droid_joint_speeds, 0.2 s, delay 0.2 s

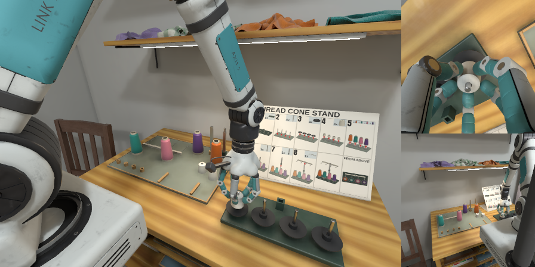R joints 27 27 122 -4 36 -23, 430 -197 91, -10 0 -100, 100 0 -10, 35, tips 0 -24 147, 23 -8 147, 15 21 147, -15 21 147, -23 -7 147. Torso joints 703. Base. Camera 11 -301 490, 80 43 -42, 46 -89 -3

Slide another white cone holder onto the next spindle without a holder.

[-0.16, -0.21, -0.05, 0.05, 0.21, 0.16, 0.66, 0.000, 0.000, 0.000, 0.000, 0.000, 0.000, -0.002, -0.005, 0.000, 0.000, 0.000, 0.000, 0.000, 0.000, 0.000, 0.000, 0.000, 0.000, 0.00]
